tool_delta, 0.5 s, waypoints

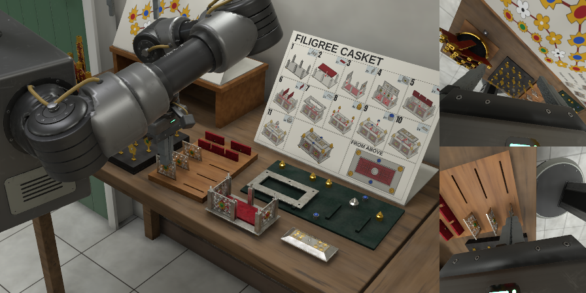R -118 723 1123, 0 100 0, -58 0 -81, 1. L -221 501 1484, 0 100 0, 98 0 -20, 110. Base. Camera 788, 0 52 85, 100 -1 0

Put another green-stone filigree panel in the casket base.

R545506437500500501499 L500500500 B500500500
